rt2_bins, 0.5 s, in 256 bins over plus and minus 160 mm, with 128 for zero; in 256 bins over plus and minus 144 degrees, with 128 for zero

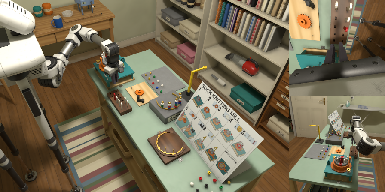R 582 -122 149, 0 1 -100, -95 -32 0, 12. Base. Camera 179 -1167 1083, 36 62 -69, 86 -50 0

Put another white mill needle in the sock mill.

0 107 77 100 128 128 114 226 128 128 128
